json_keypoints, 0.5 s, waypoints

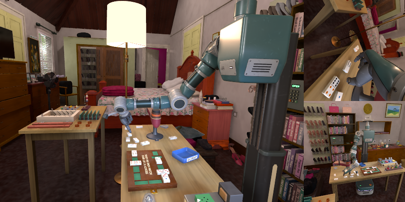R 529 -381 848, -40 -14 -90, 32 -95 1, 39, tips 15 10 125, 15 84 126, 6 44 74, -10 40 66, -21 39 59. Base. Camera 411 699 1217, -2 -99 -17, -100 2 3
{"arm": {"points": [577.5, -363.3, 956.2, 519.5, -352.3, 847.6, 538.4, -408.7, 848.0], "thumb": [15.1, 9.7, 124.6], "index": [15.3, 84.4, 125.7], "middle": [6.5, 43.7, 74.3], "ring": [-9.8, 40.3, 66.3], "little": [-21.2, 39.0, 59.4]}, "base": [0.0, 0.0, 0.000]}

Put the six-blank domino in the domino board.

{"arm": {"points": [579.5, -369.1, 953.7, 521.9, -358.0, 844.9, 540.7, -414.6, 845.5], "thumb": [15.1, 9.4, 124.6], "index": [15.3, 84.6, 125.7], "middle": [6.5, 43.8, 74.3], "ring": [-9.8, 40.3, 66.4], "little": [-20.9, 39.1, 58.8]}, "base": [-0.1, -0.8, 0.000]}
